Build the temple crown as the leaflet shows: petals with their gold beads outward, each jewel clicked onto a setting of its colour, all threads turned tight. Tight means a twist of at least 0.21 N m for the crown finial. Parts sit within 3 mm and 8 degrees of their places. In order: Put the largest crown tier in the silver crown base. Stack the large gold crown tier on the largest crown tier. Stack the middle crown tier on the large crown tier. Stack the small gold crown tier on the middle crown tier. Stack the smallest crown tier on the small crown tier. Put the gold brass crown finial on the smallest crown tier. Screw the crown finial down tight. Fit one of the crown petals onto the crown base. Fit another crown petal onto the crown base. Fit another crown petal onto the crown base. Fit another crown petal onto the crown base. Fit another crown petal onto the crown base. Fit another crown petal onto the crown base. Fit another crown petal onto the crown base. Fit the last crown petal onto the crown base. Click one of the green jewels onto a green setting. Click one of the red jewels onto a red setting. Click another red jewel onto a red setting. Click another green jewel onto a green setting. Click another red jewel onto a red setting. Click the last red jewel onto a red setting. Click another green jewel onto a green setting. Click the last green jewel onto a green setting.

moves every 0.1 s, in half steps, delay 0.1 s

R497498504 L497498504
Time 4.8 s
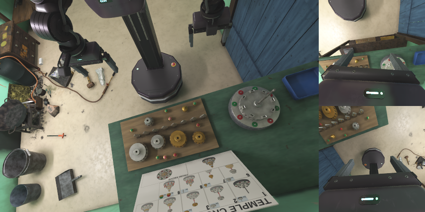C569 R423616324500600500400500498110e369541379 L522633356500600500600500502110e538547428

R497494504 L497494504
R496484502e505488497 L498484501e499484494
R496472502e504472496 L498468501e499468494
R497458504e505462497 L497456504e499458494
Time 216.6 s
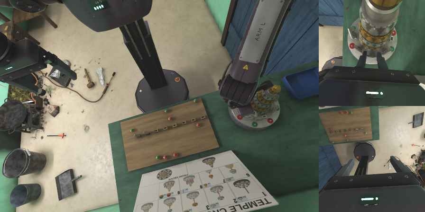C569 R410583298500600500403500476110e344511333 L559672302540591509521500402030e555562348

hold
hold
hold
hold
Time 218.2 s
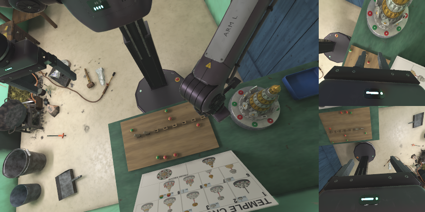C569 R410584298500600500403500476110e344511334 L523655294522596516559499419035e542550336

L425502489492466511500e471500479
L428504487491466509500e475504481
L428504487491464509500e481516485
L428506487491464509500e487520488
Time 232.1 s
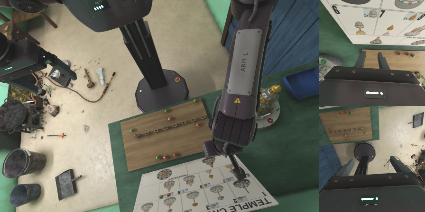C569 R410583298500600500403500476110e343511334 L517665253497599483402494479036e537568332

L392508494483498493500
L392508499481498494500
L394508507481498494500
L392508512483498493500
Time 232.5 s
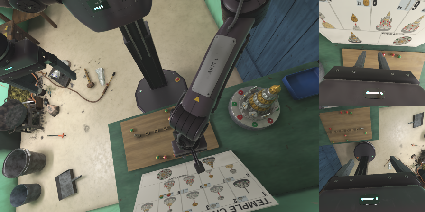C569 R410584298500600500403500476110e344511334 L493667252503595470403496478036e531571329

L395510517483498493500
L395510524484498495500
L397510532486498494500e441516481
L397510536486500494500e432516481
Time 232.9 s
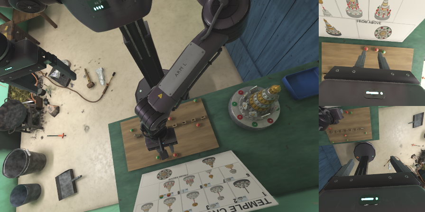C569 R410583298500600500403500476110e344511334 L470670257508591459403498476036e520574325

L400514542487500496500
L405514546489498496500
L408514553489498496500
L414516555489498496500
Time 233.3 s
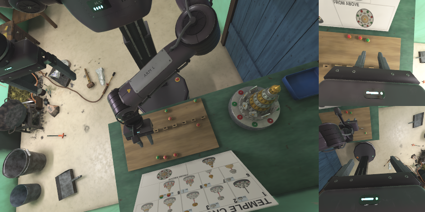C569 R410584298500600500403500476110e344511334 L448673267511587451403499476036e505580322

L433522550491498496500
L455524539494500496500
L478522522
L496518509
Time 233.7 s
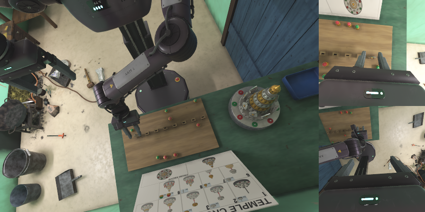C569 R410584298500600500403500476110e344511333 L436678274513584447403500475036e494586324

L502510504
hold
L501498502
hold
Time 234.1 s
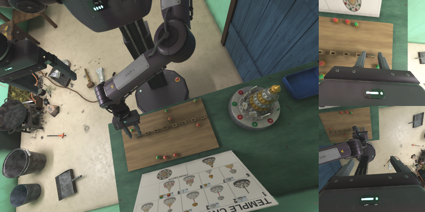C569 R410584298500600500403500476110e344511333 L437680275513584448403500475036e494586324

hold
hold
L505498502
hold
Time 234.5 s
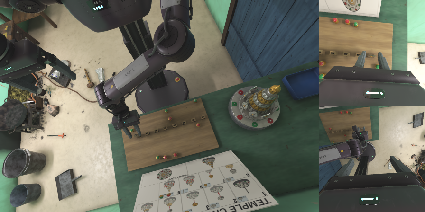C569 R410584298500600500403500476110e344511333 L437679274513584447403500476036e494586324

L504500503
hold
L502498504
hold
L503504501
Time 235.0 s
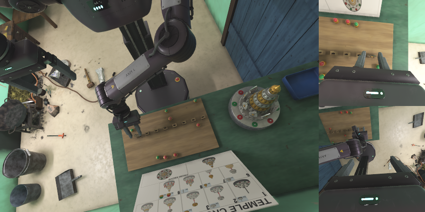C569 R410584298500600500403500476110e344511333 L437680275513584448403500476036e494586324

L503520501
L502530504
L500528504
L502520504
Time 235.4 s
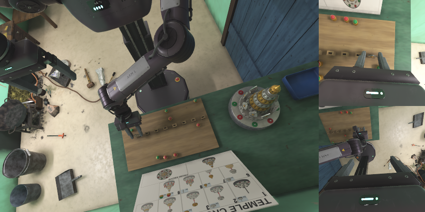C569 R410584298500600500403500476110e344511333 L437685274513584448403500475036e493589325

hold
L501500502
L501498502498500501464
hold
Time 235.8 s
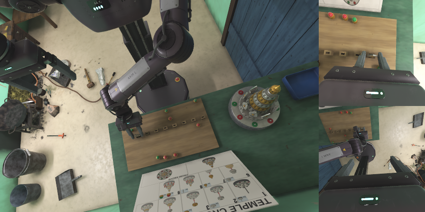C569 R410584298500600500403500476110e344511333 L437686274513584447403500476036e493589325

L502498504
hold
hold
hold
L501496502
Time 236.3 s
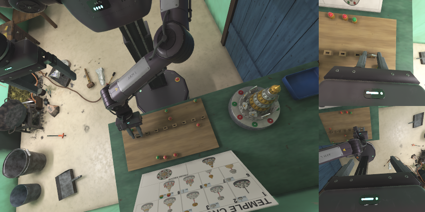C569 R410584298500600500403500476110e344511333 L437686274513584447403500476030e493589325

L501484502
L504468503
L510458506
L522452512500504500500
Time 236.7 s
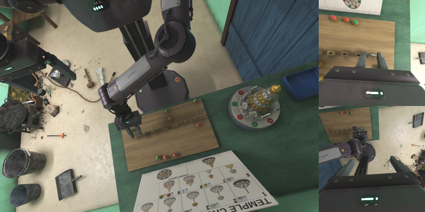C569 R410584298500600500403500476110e344511333 L438681275513584447403500476030e495587324

L545446522500506500500e555462490
L569444530500508500500
L585448535502510499500
L589452538502512499500
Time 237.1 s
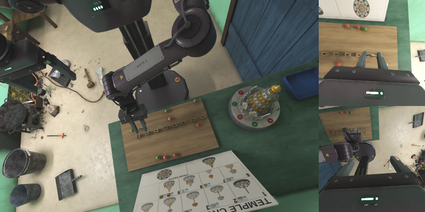C569 R410584298500600500403500476110e344511333 L451669280510584446402499482030e512578323

L590454540500512500500
L591458539499512498500
L593462538499514498500
L594464540502514499500e609448561
